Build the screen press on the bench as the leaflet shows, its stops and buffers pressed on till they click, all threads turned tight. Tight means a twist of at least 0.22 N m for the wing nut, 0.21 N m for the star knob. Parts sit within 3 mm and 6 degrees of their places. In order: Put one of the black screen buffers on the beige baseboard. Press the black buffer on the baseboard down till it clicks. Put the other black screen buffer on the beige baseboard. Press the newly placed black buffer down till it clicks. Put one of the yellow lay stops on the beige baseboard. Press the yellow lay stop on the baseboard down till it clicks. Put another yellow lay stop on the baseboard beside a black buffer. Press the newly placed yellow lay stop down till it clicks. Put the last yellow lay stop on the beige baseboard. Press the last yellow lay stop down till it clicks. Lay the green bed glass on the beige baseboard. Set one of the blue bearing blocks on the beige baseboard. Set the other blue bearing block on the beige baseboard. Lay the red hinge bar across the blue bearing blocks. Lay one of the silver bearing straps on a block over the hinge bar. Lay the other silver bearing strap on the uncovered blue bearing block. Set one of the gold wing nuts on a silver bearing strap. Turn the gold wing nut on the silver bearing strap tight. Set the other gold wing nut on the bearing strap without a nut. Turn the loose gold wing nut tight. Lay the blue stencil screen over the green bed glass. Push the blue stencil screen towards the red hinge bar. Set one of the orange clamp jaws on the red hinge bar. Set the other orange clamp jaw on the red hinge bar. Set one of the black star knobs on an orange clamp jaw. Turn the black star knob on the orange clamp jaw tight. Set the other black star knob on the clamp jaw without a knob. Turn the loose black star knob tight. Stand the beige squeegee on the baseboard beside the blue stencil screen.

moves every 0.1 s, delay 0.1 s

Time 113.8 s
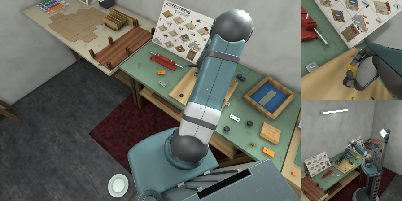C560 R579684409500600502538498593008t517529606i518559608m506545564e554559336

R520512472499506500500
R513512484
R507508494
hold
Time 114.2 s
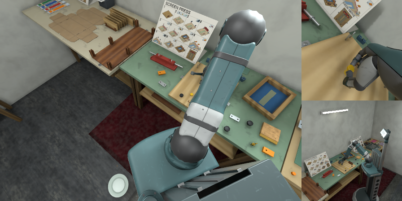C560 R587687397500600501545499589008t517529606i518559608m506545564e559558334

hold
R502502501
hold
hold
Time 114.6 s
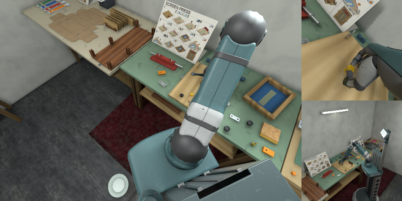C560 R588687397500600501545499589008t517529606i518559608m506545564e560558334

R499501502
R498501502
hold
hold
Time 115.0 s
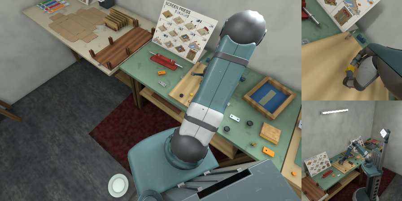C560 R587687397500600501545499589008t517529606i518559608m506545564e559558334

hold
R501505500500501500500
R503509499
R503511500500501500500
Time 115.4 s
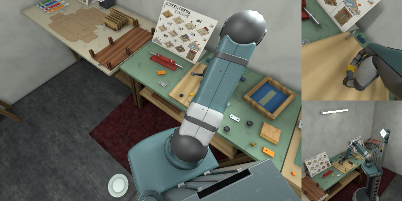C560 R587688397500600501545499589008t517529606i518559608m506545564e559558334

R502510501
hold
hold
hold
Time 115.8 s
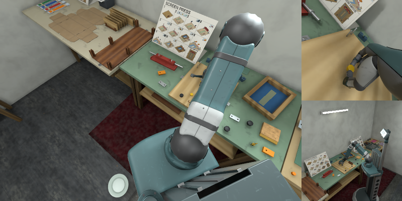C560 R588691397500600501546499589008t517529606i518559608m506545564e561560336

R501502501
hold
hold
R500501500
